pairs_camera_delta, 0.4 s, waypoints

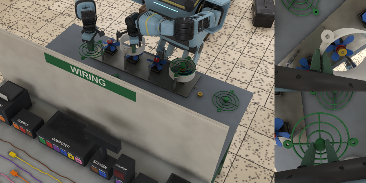R -263 -254 1987, -1 68 73, -32 69 -65, 26. L -21 -237 1994, -1 69 73, -8 -73 68, 4. Base. Camera 1445, 1 -69 -73

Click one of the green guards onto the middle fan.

R: position x=+0 y=+0 z=+0 grip=-14 | L: position x=-1 y=+20 z=+22 rotation rx=+0.0 ry=+0.3 rz=+0.3 grip=-4 | base forward=+0 left=+0 turn_left=+0.0
